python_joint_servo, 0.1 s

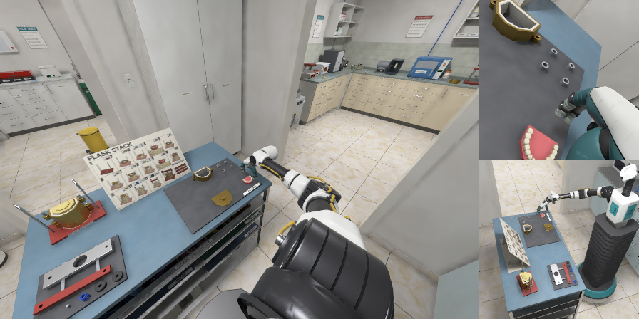R joints 5 58 72 62 -48 -8, 434 -628 921, 2 0 -100, 99 -16 2, 69, tips 15 5 124, 23 89 126, 6 89 125, -10 40 66, -22 39 59. Torso joints 442. Base. Head -51 38. Camera 46 -74 1558, 50 -61 -62, -77 -63 0
arm.servo_j([0.091, 1.004, 1.264, 1.081, -0.832, -0.134])
arm.gripper.move(0.069)
arm.move_thumb(0.015, 0.005, 0.124)
arm.move_index(0.023, 0.089, 0.126)
arm.move_middle(0.006, 0.089, 0.125)
arm.move_ring(-0.010, 0.040, 0.066)
arm.move_little(-0.022, 0.039, 0.059)
torso.move(0.442)
base.move(0.000, 0.000, 0.000)
head.move(-0.883, 0.663)

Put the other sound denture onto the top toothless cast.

arm.servo_j([0.122, 0.960, 1.212, 1.064, -0.825, -0.181])
arm.gripper.move(0.062)
arm.move_thumb(0.015, 0.010, 0.124)
arm.move_index(0.023, 0.086, 0.126)
arm.move_middle(0.006, 0.085, 0.125)
arm.move_little(-0.021, 0.039, 0.060)
